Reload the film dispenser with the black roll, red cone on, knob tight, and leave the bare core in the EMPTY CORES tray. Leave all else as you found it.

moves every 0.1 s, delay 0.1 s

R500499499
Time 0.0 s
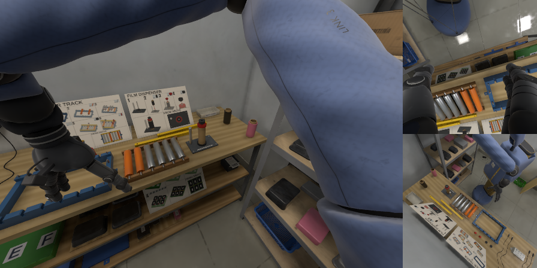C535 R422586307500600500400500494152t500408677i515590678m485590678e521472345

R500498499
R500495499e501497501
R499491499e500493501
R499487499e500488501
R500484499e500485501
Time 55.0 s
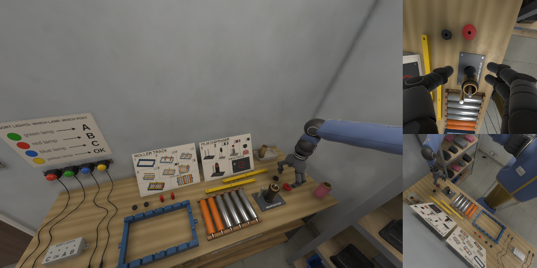C535 R629673378500600500541500409072t500452676i515546677m485546678e683548293

R523520510501458499500e499503503
R523524509501458499500e498505505
R523525510501458499500e496505509
R523528510501459499500e495505511
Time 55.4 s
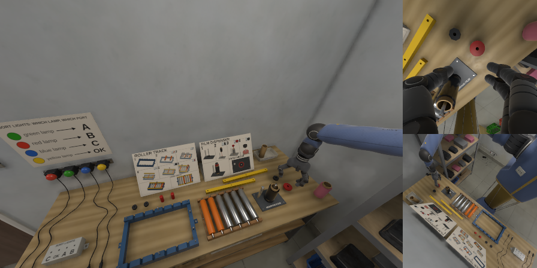C535 R640683383500600499586500450072t500452676i515546677m485546678e682549295

R522531510501462500500
R516528506501472500500
R508520502501484500500e498514505
R501511499501493499500e500514502
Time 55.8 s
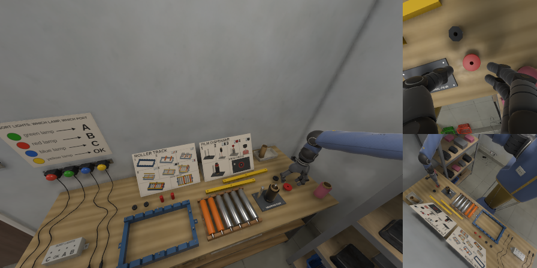C535 R648695387499600499600501495072t500452676i515546677m485546678e680551299

R499505498
hold
R499499499
hold
hold
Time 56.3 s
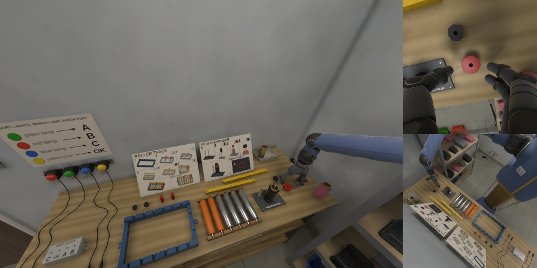C535 R648698387500600500600500498072t500452676i515546677m485546678e680555300

R499504499t500503500i500498500m500498500
R499511499
R499518499t500513499i500490500m500490499
R498520499t500503500i500498500m500497500
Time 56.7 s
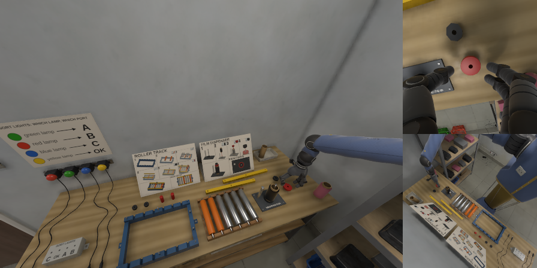C535 R648702387500600500600500498068t500455676i515545678m485544678e680556301

R499517499t500513498i500489499m500489499
R499511499t500496501i500502501m500502501
R499504498i500502501
R499500498
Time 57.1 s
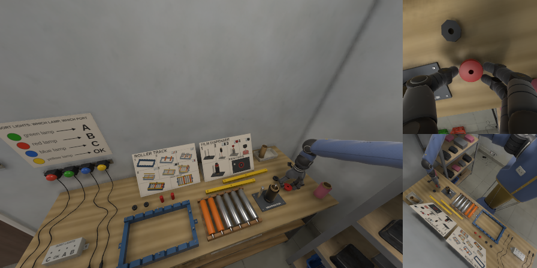C535 R648709387500600500600500498058t500459676i515540678m485540678e678559303

Ri500502500
hold
Rt500504500i500495500m500495500
Rt500512500i500488500m500488500
Rt500501500i500499500m500499500
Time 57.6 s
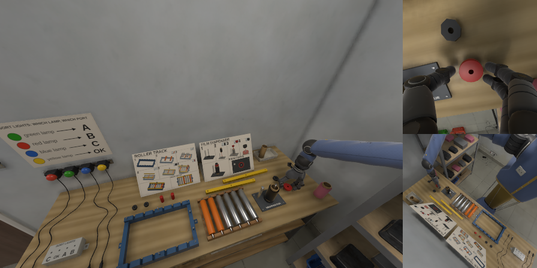C535 R648709387500600500600500498058t500459677i515539678m485539678e678559303

Rt500509498i500493498m500493498
Rt500519495i500486496m500486496
Rt500530490i500476493m500476493
R499496499t500529490i500477494m500477494
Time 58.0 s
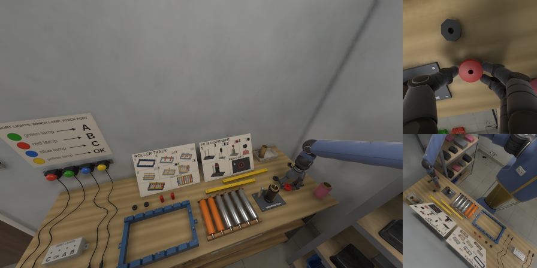C535 R648709387500600500600500498045t500466676i515534677m485534677e678559303

R499489499i500476493m500476493
R498479499
R496465497500498500500
R492454495500496500500
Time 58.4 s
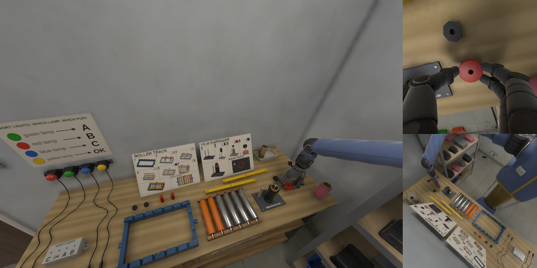C535 R648705387500600500600500498043t500467676i515533677m485532677e679558301

R484448492500494500500e505484487
R478447489499493500500e505484489
R471449487499493500500e503487492
R467453485499493500500e503488493
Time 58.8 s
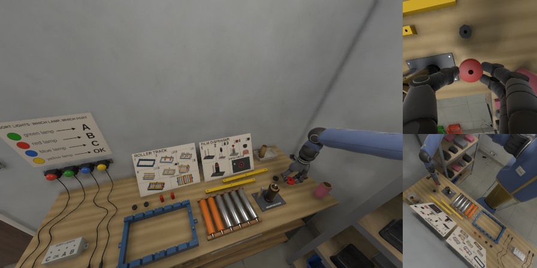C535 R642685384500600501600500506043t500467676i515533677m485532677e682551294

R462457483499492500500e501489497
R458462481498492500500e499490502
R454469479498492500500e498492505
R453475479499493500500e496492508
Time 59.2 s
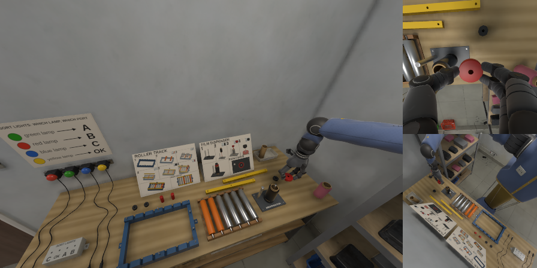C535 R628668378500600501599499516043t500467676i515533677m485532677e684547292

R458486481499495501500
R466496484499496501500
R479505489
R490509495499499500500
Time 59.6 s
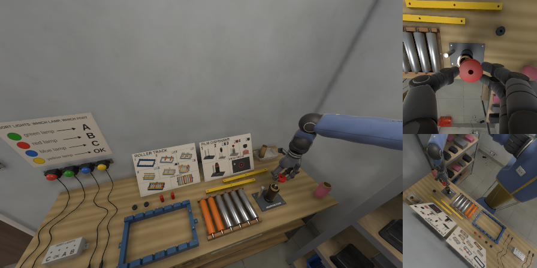C535 R612661371500600501597500524043t500467676i515533677m485532677e682544295

R497507498
R499503499
hold
hold
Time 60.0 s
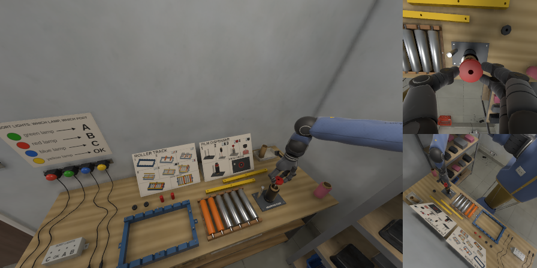C535 R609665370500600500597500525043t500467676i515533677m485532677e681545297

hold
hold
R498500498
R498502497
R499504497
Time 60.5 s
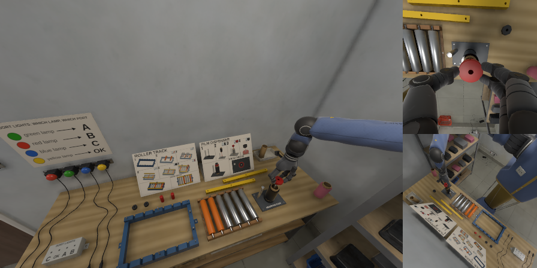C535 R609665370500600500597500525043t500467676i515533677m485532677e681545297

R499506498
R499510499
R499514499
R499519499
